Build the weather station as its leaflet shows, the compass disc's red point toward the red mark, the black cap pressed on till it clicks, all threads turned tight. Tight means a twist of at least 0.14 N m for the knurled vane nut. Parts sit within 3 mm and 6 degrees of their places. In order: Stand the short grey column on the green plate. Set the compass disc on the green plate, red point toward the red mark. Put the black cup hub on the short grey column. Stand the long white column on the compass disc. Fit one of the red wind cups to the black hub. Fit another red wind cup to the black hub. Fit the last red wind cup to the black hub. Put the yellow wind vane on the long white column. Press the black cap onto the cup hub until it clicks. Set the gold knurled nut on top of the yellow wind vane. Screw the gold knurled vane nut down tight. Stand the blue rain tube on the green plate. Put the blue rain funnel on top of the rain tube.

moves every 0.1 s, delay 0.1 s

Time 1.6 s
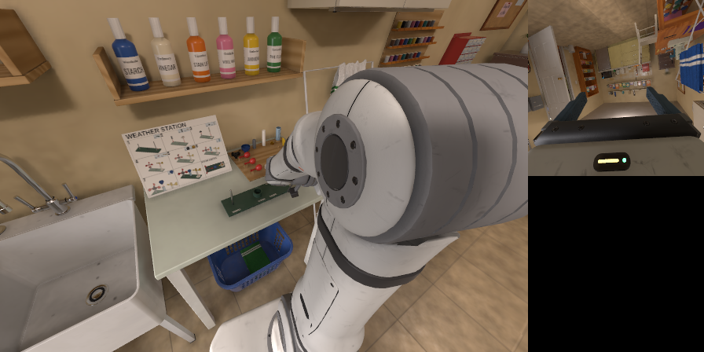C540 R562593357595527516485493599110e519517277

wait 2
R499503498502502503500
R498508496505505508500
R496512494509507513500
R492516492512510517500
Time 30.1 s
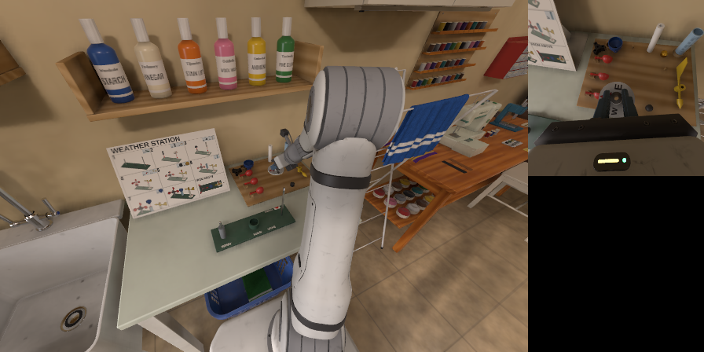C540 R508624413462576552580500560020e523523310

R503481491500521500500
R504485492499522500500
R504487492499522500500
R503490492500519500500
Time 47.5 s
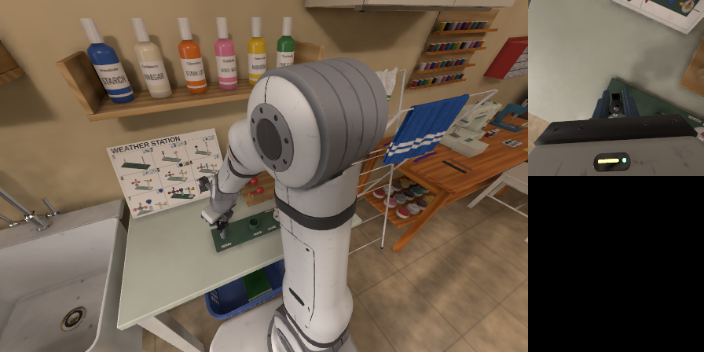C540 R453642356470593522559500581023e508519291

R521484536500506501500
R525489550500508501500
R526493556501509501500
R526494557502511501500
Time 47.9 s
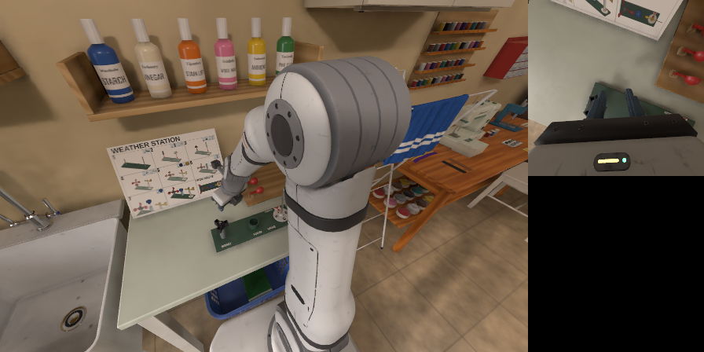C540 R462634371470592525565501576039e511519293

R525495556502512500500
R525496557502512500500
R525497557502513501500
R525497556502513501500
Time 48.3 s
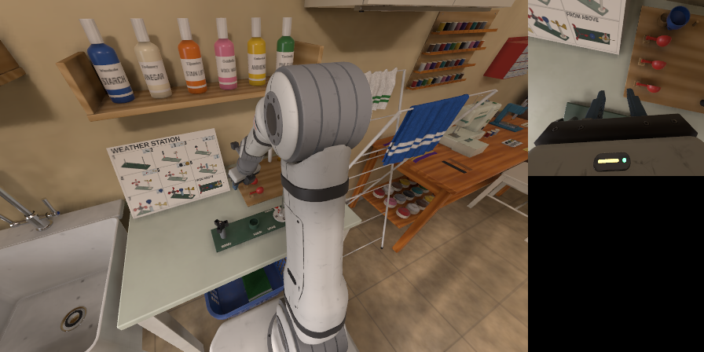C540 R475632398474591532578500562039e510523309

R524498556502513501500
R524498557502514501500
R524499557503514501500
R524499557503513500500
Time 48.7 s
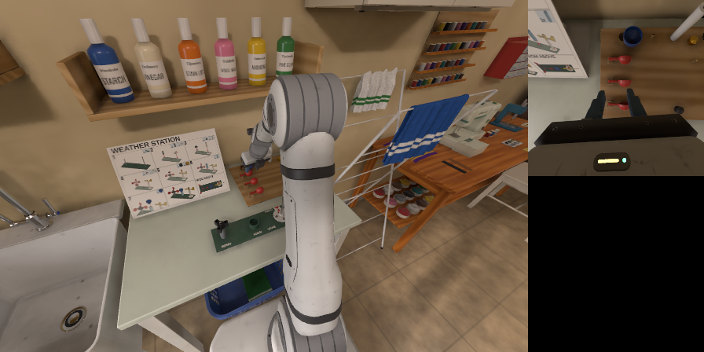C540 R485631423480590539589501545039e511530324

R524499557502512500500
R524500557502512500500
R524501557503511500500
R523501557503510501500
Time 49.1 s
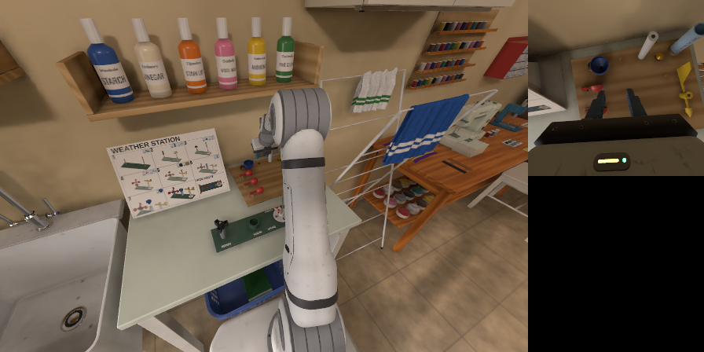C540 R495631444486589543595500530039e513537336

R521502552502509501500
R517504544501507500500
R510505531501504499500
R506505520502502500500
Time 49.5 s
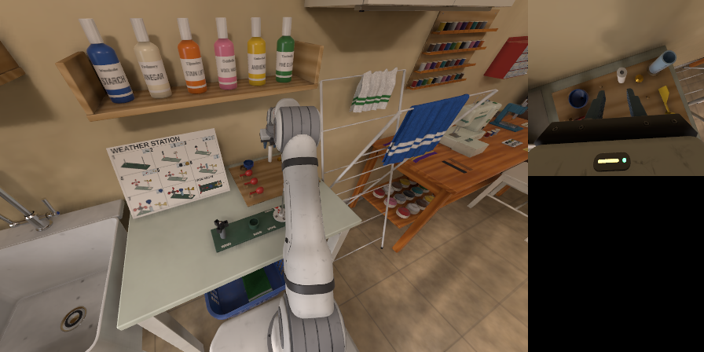C540 R504632466491588546598500518039e515551350

R502503509
R500501503
hold
hold
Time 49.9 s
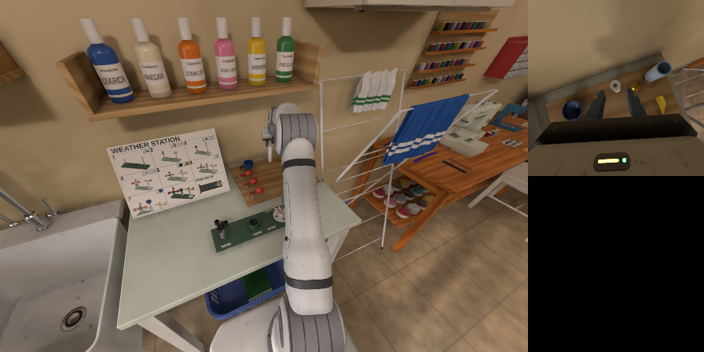C540 R506634472492588548599500516039e515555354

hold
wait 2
R500508504
R499517509
R498523512
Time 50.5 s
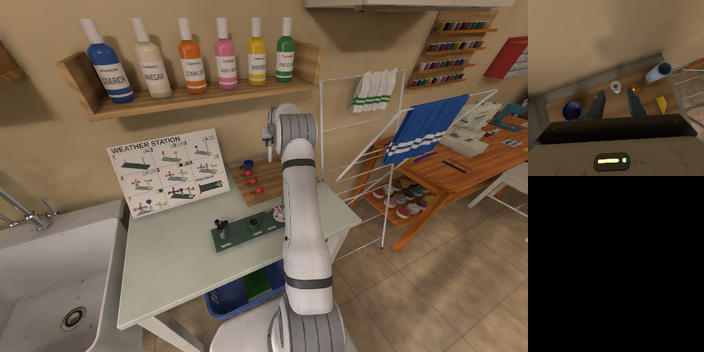C540 R505636473492587548599500516039e515558357

R498523512
R498518509
R499511506
R500505503
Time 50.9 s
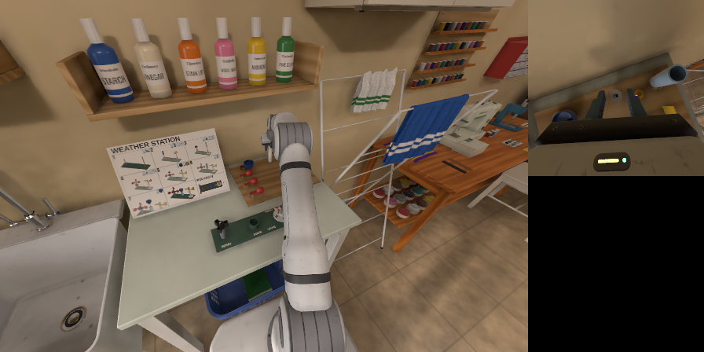C540 R505644477492588548599500516039e515564360

hold
hold
R500499499499501500461
hold
